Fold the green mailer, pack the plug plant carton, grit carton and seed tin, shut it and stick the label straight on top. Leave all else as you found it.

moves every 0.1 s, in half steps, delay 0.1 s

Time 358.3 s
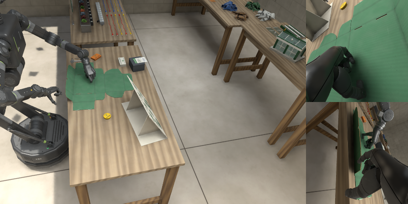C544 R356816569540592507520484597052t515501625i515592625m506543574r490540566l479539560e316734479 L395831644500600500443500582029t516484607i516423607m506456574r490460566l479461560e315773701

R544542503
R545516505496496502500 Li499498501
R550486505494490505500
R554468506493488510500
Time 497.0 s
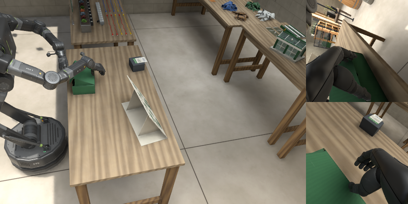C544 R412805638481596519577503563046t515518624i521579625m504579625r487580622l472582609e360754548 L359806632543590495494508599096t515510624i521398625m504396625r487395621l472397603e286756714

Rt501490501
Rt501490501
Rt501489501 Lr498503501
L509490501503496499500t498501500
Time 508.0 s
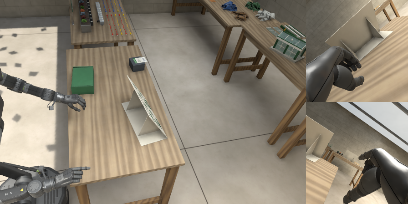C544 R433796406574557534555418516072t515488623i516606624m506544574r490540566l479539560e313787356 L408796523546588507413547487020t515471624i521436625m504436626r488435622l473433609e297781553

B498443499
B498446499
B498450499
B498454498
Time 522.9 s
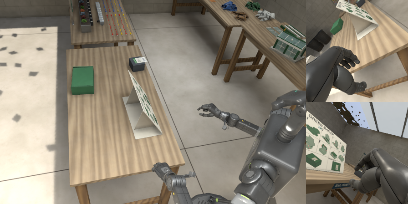C544 R602796543423557529450418528013t515527625i515566625m506544574r490540566l479539560e720787494 L541793414492598516543518411050t515486625i521421626m504421626r488420622l473418609e582733312

B505435585
B504435585
B504437582
B504440579
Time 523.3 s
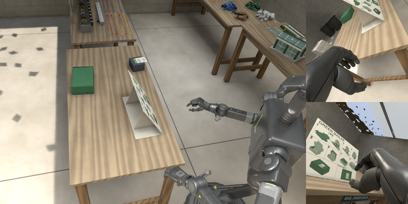C544 R584796550419557509444418514013t515527625i515566625m506544574r490540566l479539560e710787532 L557793410489598513564518425050t515486625i521421626m504421626r488420622l473418609e621733322

B504443575
B503446572
B503449567
B503453562
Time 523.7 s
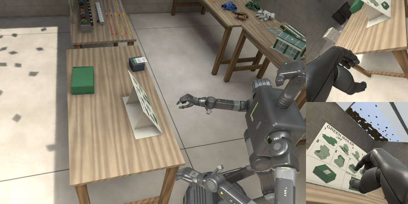C544 R567796553418557491442418502013t515527625i515566625m506544574r490540566l479539560e695787562 L571793410486598511578518441050t515486625i521421626m504421626r488420622l473418609e652733338

B502457557
B501461551
B501465545
B501470539
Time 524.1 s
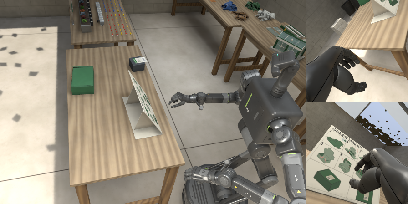C544 R554796553421557478443418493013t515527625i515566625m506544574r490540566l479539560e680787581 L581793413484598508587518454050t515486625i521421626m504421626r488420622l473418609e672733353

B501476532
B500481525
B500486518
B500492511
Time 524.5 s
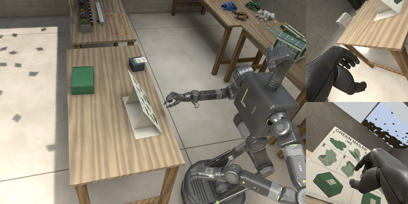C544 R547796552423557471444418488013t515527625i515566625m506544574r490540566l479539560e671787590 L586793414484598507591517462050t515486625i521421626m504421626r488420622l473418609e681733362

hold
B499496500
B498491499
B498483500
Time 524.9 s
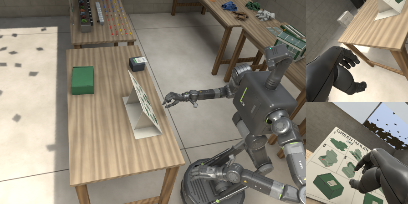C544 R546796552424557471444418487013t515527625i515566625m506544574r490540566l479539560e670787592 L587793415484598507591518463050t515486625i521421626m504421626r488420622l473418609e682733364

B497477500
B496470500
B495464499
B495460500
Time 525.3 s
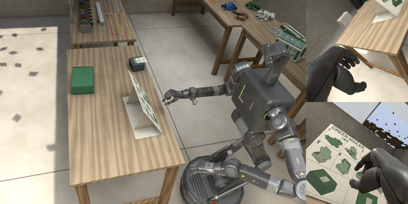C544 R545796563424557470444418487013t515527625i515566625m506544574r490540566l479539560e669787604 L586793426484598507591518463050t515486625i521421626m504421626r488420622l473418609e681734376

B494455500
B493450500
B492445499
B492442499
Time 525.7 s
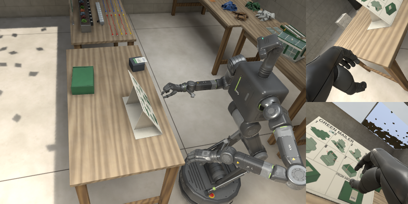C544 R544796582423557471444418487013t515527625i515566625m506544574r490540566l479539560e668787624 L584793445484598507591518463050t515486625i521421626m504421626r488420622l473418609e679733396

B492437499
B492435500
B491432500
B491431499
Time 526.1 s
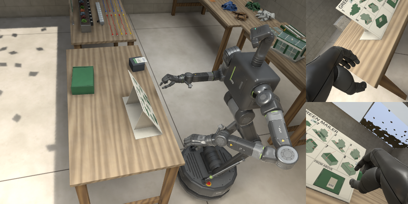C544 R542796609423557471444418487013t515527625i515566625m506544574r490540566l479539560e665787652 L582793472484598507591518463050t515486625i521421626m504421626r488420622l473418609e676733424

B490429499
B490429499
B490430500
B491430500
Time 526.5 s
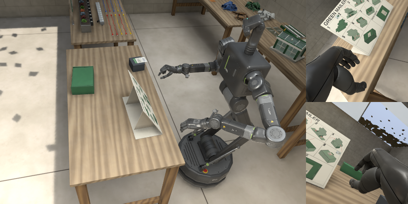C544 R539796640423557471444418487013t515527625i515566625m506544574r490540566l479539560e663787682 L579793503484598507591517463050t515486625i521421626m504421626r488420622l473418609e674733454

B491430500
B491431499
B491433499
B491437499
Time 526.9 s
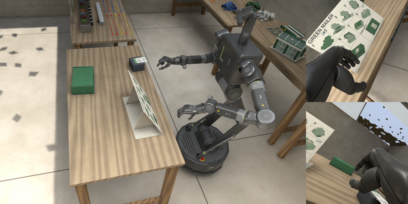C544 R537796669423557471444418487013t515527625i515566625m506544574r490540566l479539560e661787711 L577793532484598507591517462050t515486625i521421626m504421626r488420622l473418609e671733483

B492440500
B493445500
B493449500
B493453499
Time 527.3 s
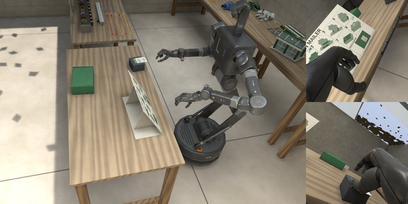C544 R535796694423557471444418488013t515527625i515566625m506544574r490540566l479539560e659787735 L575793557484598507591517462050t515486625i521421626m504421626r488420622l473418609e669733507

B494458499
B495464499
B496470500
B497475500
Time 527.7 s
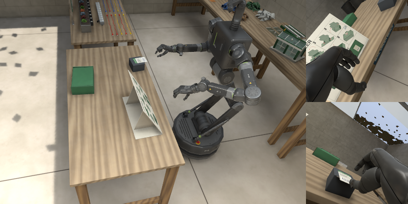C544 R534796712423557471444418488013t515527625i515566625m506544574r490540566l479539560e658787751 L573792575484598507591517462050t515486625i521421626m504421626r488420622l473418609e668733523

B498482500
B499488500
hold
hold
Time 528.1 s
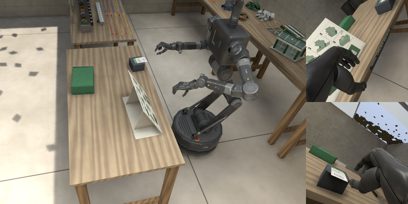C544 R533796719423557471444418488013t515527625i515566625m506544574r490540566l479539560e658787756 L573793582484598507591517462050t515486625i521421626m504421626r488420622l473418609e667733528

hold
hold
hold
hold
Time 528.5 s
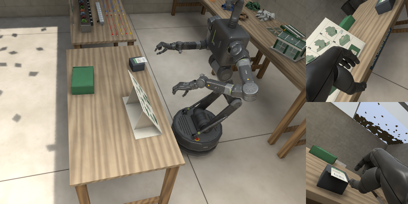C544 R533796718423557471444418487013t515527625i515566625m506544574r490540566l479539560e658787756 L573793581484598507591518462050t515486625i521421626m504421626r488420622l473418609e667733528

R473524493
R446548483500498500500
R429562473
R429556473500498500500
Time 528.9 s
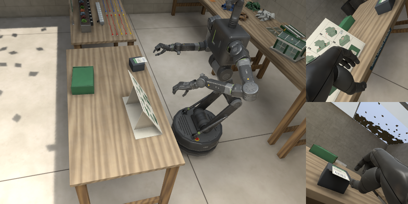C544 R527802716423557470444418487013t515527625i515566625m506544574r490540566l479539560e650793746 L573793581484598507591518462050t515486625i521421626m504421626r488420622l473418609e667733528

R426546471
R424532472
R439518480
R457508488
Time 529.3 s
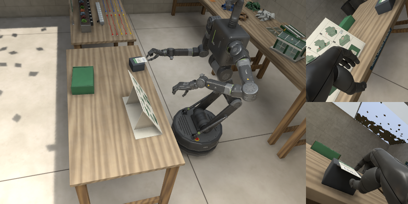C544 R512811710423557470444418487013t515527625i515566625m506544574r490540566l479539560e636796735 L573793581484598507591518462050t515486625i521421626m504421626r488420622l473418609e667733528

R480502494
hold
hold
hold
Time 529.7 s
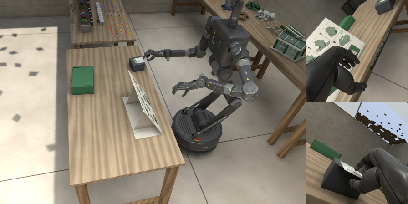C544 R508811708424557470444418487013t515527625i515566625m506544574r490540566l479539560e633796734 L573793581484598507591517462050t515486625i521421626m504421626r488420622l473418609e667733528

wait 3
R501500503
hold
R501500503
hold
hold
Rt500506500i500496500
hold
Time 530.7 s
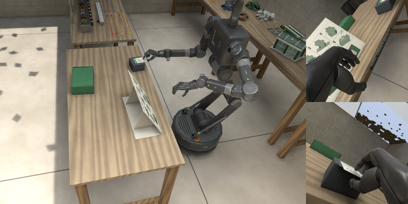C544 R508811708424557470444418487013t515527625i515566625m506544574r490540566l479539560e634796734 L573793581484598507591518462050t515486625i521421626m504421626r488420622l473418609e667733528

Rt500506500i500496500
Rt500505500i500495500
Rt500505500
Rt500505500i500495500
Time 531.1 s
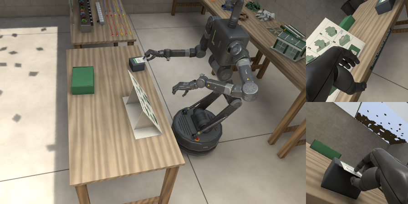C544 R508811708424557470444418487003t515534625i515561625m506544574r490540566l479539560e634796734 L573793581484598507591518462050t515486625i521421626m504421626r488420622l473418609e667733528

Rt500505500i500495500
Rt500505500i500499500
Rt500505500
Rt501503499i501495499
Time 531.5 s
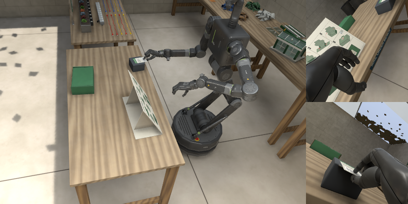C544 R508811708424557470444418487000t515538625i516558626m506544574r490540566l479539560e634796734 L573793581484598507591518462050t515486625i521421626m504421626r488420622l473418609e667733528

Rt501506497i502490497m500500498r500500498l500500498
Rt501507497i502487496m500500497r500500497l501500497
Rm500500497
Ri501490497m500500497r500500497l501501497
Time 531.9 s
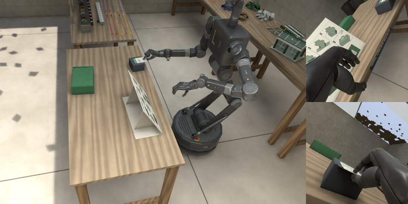C544 R508811709423557470444418487000t515541624i516557626m506544572r490540564l479539558e634796734 L573793581484598507591518462050t515486625i521421626m504421626r488420622l473418609e667733528

Rm500500497r500500497
Rm500500497l500500498
Rm500500497r500500497l500500498
R499502502501500496500m500500497l500500498
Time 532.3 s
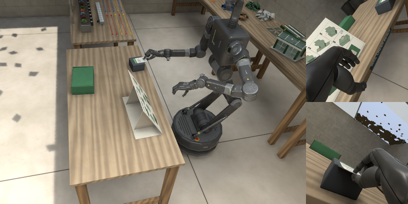C544 R508811708423557470444418487000t515541624i516557626m506544569r490540561l479540555e634796734 L573793581484598507591518462050t515486625i521421626m504421626r488420622l473418609e667733528

R497494501502498489500m500500497r500501497l500501498e492486553
R493480495506498485500m500500497l500501498
R493474493505498482500
R492470490506498480500t501506498i501491497m500501497r500501498l500501498
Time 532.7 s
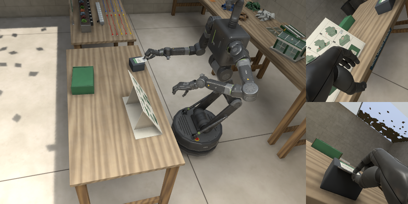C544 R507808708428563471439422484000t514542624i516554625m506544565r490541558l478541552e628788753 L573793581484598507591518462050t515486625i521421626m504421626r488420622l473418609e667733528

R496472495508498474500
R497472501512500472500
R496458502513502470500t503506498r499502499
R493436500512500472500
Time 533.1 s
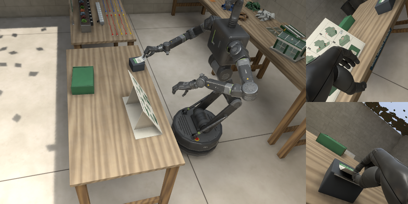C544 R506803707440576475427435480000t514542623i516553625m506545563r490542556l478542551e609763776 L572793581484598507591517462050t515486625i521421626m504421626r488420622l473418609e667733528

R493414500510500471500
R497398501509500472500
R520406506506498480500
R545428509
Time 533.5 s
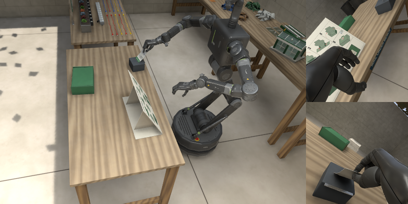C544 R506786708454587482416451476000t514542623i516553625m506545563r490543556l478542551e600742782 L572793581484598507591517462050t515486625i521421626m504421626r488420622l473418609e667733528

R570462514
R587486519
R595502521
R592506522t503506498i501494498
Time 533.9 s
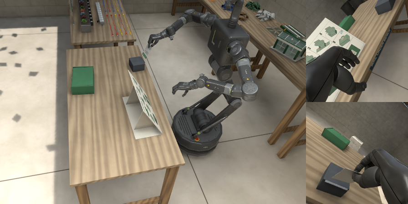C544 R521779711456588482415453475000t514542623i516553625m506545563r490543556l478542551e610734791 L572793581484598507591517462050t515486625i521421626m504421626r488420622l473418609e667733528

R592508522
R588508520501498498500
R560506512
R524502504
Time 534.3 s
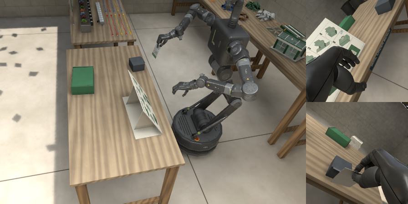C544 R539781716457588482415453474000t515542623i517553625m506545563r490543556l478542551e619724796 L573793581484598507591517462050t515486625i521421626m504421626r488420622l473418609e667733528

hold
hold
R498500499
hold
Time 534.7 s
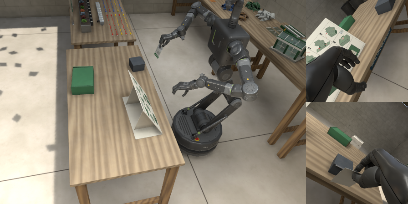C544 R540781716457588482415454474000t515542623i517553625m506545563r490543556l478542551e619724796 L573793581484598507591517462050t515486625i521421626m504421626r488420622l473418609e667733528

B500503500
B501508500
Rt504506498 B502515501
R499498494500500500500 B503521501
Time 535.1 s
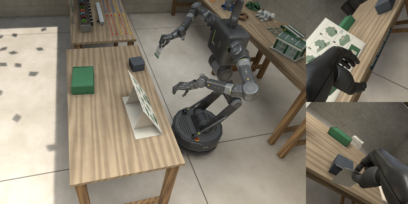C544 R541781715457588482415453474000t515542623i517553625m506545563r490543556l478542551e619724793 L573792580484598506591517462050t515486625i521421626m504421626r488420622l473418609e668733525

B503527502
B504533502
B504539502
B505544502
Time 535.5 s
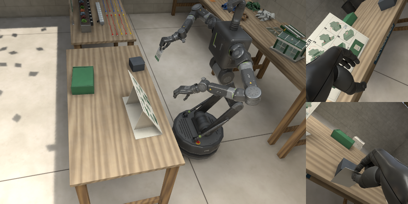C544 R542781701457588481416453474000t515542623i517553625m506545563r490543556l478542551e620724779 L574793567484598506591517463050t515486625i521421626m504421626r488420622l473418609e670733512

B506548503
B506553504
B506557503
B507560503
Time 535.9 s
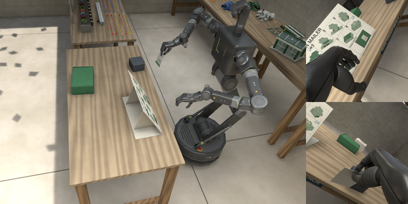C544 R543781679457588481416453473000t515542623i517553625m506545563r490543556l478542551e621724757 L577793545484598506591517464050t515486625i521421626m504421626r488420622l473418609e673733490

B508563503
B508565504
B508568504
B508569504
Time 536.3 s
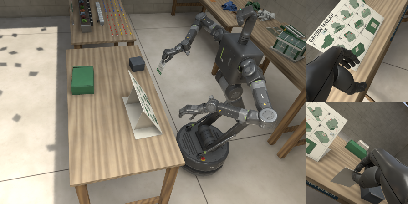C544 R546781651457588481416453472000t515542624i517553625m506545563r490543556l478542551e622724729 L581793517484598506592517464050t515486625i521421626m504421626r488420622l473418609e678733463

B508570504
B508569504
B508569504
B507568504
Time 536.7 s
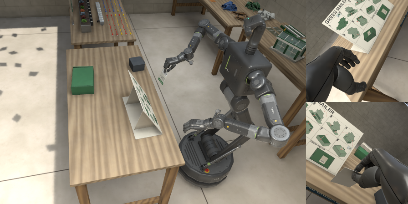C544 R549781620458588480416453471000t515542624i517553625m506545563r490543556l478542551e625724699 L586793486484598506592518465050t515486625i521421626m504421626r488420622l473418609e683733434

B507568504
B507565504
B508562504
B507559503
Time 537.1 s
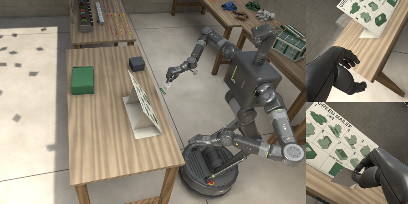C544 R552781591458588480417453470000t515542624i517553625m506545563r490543556l478542551e627724671 L591793458484598506593518467050t515486625i521421626m504421626r488420622l473418609e688733406

B506554503
B506550503
B506546503
B505540502
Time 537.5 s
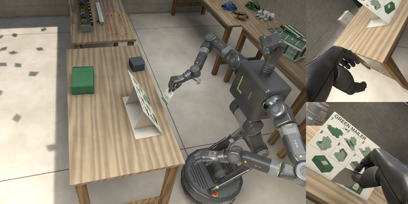C544 R555781567458588479417453469000t515542624i517553625m506545563r490543556l478542551e629724649 L595793434483598506593518467050t515486625i521421626m504421626r488420622l473418609e692733385

B504535502
B503529502
B503523501
B502516501
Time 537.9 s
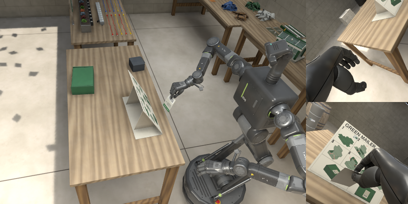C544 R557781552458588479417454469000t515542624i517553625m506545563r490543556l478542551e630724636 L597793420484598506593518468050t515486625i521421626m504421626r488420622l473418609e695733372

B501510501
B500505500
B500504496
B501507490
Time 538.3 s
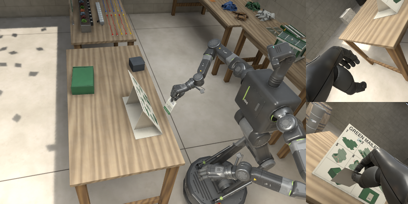C544 R557781549458588479417454469000t515542624i517553625m506545563r490543556l478542551e631723633 L598793416483598506593518468050t515486625i521421626m504421626r488420622l473418609e695733369

B501512484
B501518477
B502523470
B503528462
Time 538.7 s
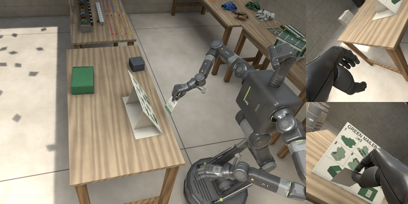C544 R561781550457588481416453473000t515542624i517553625m506545563r490543556l478542551e641724629 L594793416484598506591517463050t515486625i521421626m504421626r488420622l473418609e688733362

B503532457
B503537451
B504541445
B505545439
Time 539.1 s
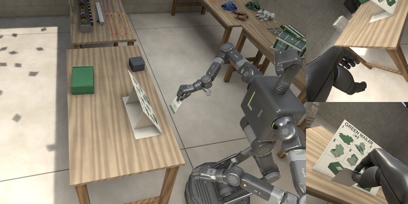C544 R570781551455588487413453485000t515542624i517553625m506545563r490543556l478542551e661724618 L586793413485598508586517451050t515486625i521421626m504421626r488420622l473418609e670733346

B505549434
B506552430
B507555426
B508558422
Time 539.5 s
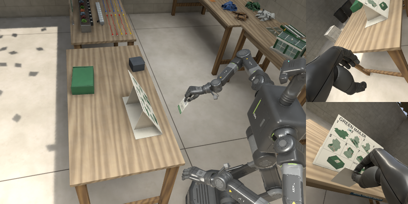C544 R584781550453588496412453502000t515542623i517553625m506545563r490543556l478542551e687724598 L572793411487598511575517436050t515486625i521421626m504421626r488420622l473418609e641733330

B507560419
B508562417
B508563415
B509565413
